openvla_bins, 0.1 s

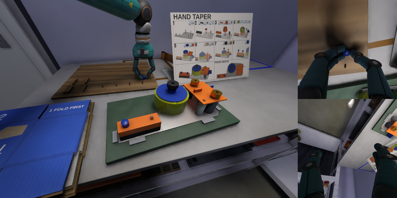R 331 -20 -9, 26 58 77, -66 -48 58, 126, tips 0 -75 146, 12 74 147, -12 74 147. L -24 -115 492, 0 77 64, 100 3 -4, 10, tips 0 14 146, 12 -12 147, -12 -13 147. Base. Head 28 40. Camera 254, 0 -77 -64

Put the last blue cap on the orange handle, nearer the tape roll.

128 128 128 128 128 128 255 128 128 128 128 128 128 128 128 128 128 128 128 128 128 128 0 128 128 128 128 128 128 128 128 128 128 128 128 128 128
